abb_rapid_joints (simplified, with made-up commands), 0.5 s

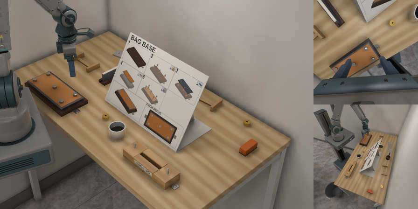R joints -77 26 -40 126 28 36 28, 351 265 172, 1 0 -100, -21 -98 0, 80. Torso joints 599. Base. Camera 1 -1284 1202, 33 72 -62, 91 -42 0
MoveAbsJ [-76.6,26.3,-40.0,126.3,28.4,36.1,28.2], v10, fine, tool0;
g_MoveTo 80.4;
Set_torso [598.9];
Set_base [0.0,0.0,0.0];

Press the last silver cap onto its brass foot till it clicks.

Stop;
